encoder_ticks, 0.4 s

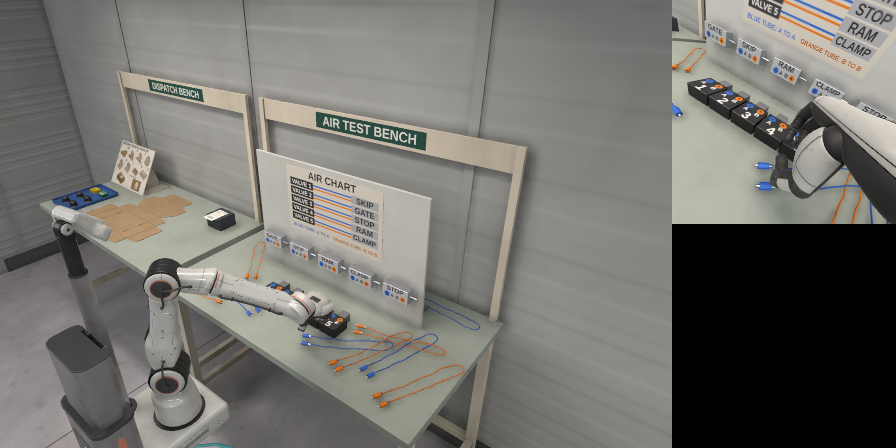R joints 42 1 116 40 65 -97, 538 -175 938, 13 28 -95, 97 16 18, 13, tips 24 42 154, 25 91 156, 9 61 105, -14 57 94, -31 56 85. Torso joints 368. Base. Camera -444 -1140 2063, 68 57 -46, 63 -77 -2
2528,2063,3369,2506,2791,941,13,24,42,154,25,91,156,9,61,105,-14,57,94,-31,56,85,368,0,0,2048

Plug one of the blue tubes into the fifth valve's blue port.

2572,2112,3333,2409,2824,1063,13,24,42,154,24,91,156,9,62,106,-14,57,94,-30,56,85,368,0,0,2048
